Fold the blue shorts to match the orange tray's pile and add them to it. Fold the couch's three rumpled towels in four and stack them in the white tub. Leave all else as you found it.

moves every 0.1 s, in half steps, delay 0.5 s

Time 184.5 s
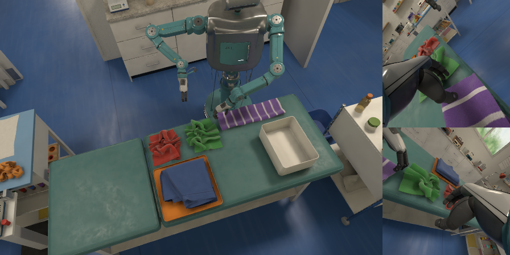C557 R471848540499599490493490401046t515516625i521577626m504577626e424773616 L531874515505600501596495527051t515486624i521420625m504420625e615805548

L500504500
hold
hold
L500502500
L500506500
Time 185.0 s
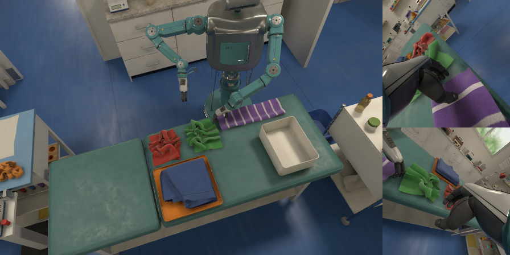C557 R471848540499599490493490401046t515516625i521577626m504577626e424773616 L531883515505600501596495527051t515486624i521420625m504420625e612808550

L500510500
L500510500
L500506500
L500504500
L501504498
L503502493
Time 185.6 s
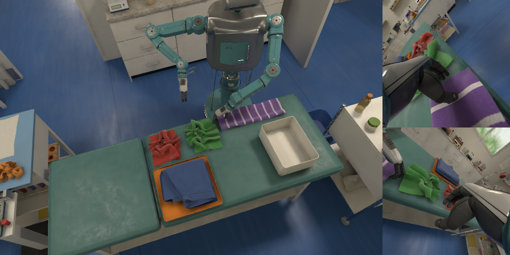C557 R471848540499599490493490401046t515516625i521577626m504577626e424773616 L531884515505600501596495527051t515486624i521420625m504420625e611809551

L505502489t499501501
L504502486500498500500
L504502484
L506502485500500500500t497500500
L505502487
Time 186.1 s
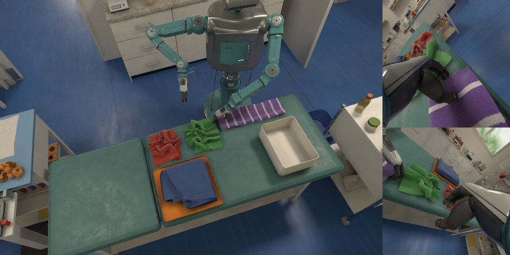C557 R471848540499599490493490401046t515516625i521577626m504577626e424773616 L531885515505600501596495527052t516486624i521420625m504420625e611809551

Lt496499500
hold
Lt496499499
hold
hold
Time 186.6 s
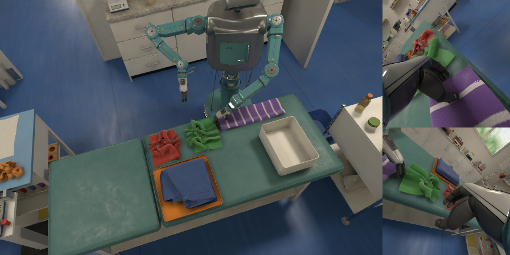C557 R471848540499599490493490401046t515516625i521577626m504577626e424773616 L532885512505600502596495528052t517487625i521420625m504420625e609809551

L503504497499502497500
L504506495500502496500
L502508496
L503510497501500498500
Li499500500
L503508499t499497500i499502500m500502500
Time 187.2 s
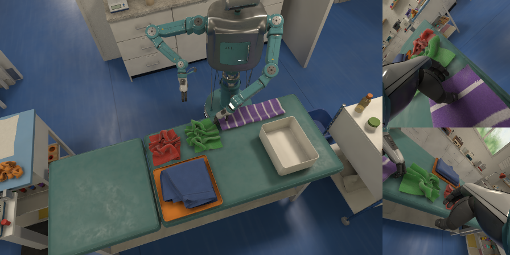C557 R471848540499599490493490401046t515516625i521577626m504577626e424773616 L532885511505600502596495528052t515487624i521420625m504420625e609809551

Lt500495500m500501500
Lt501489500i499507500m500503500
L505506498t501482498i499511499m500505499
Lt501480497i499513499m500506499
L504506500t501477495i500514497m500508498
L503506503t500486498i500506499m500505500
L501504503t500488498i500503500m500504500
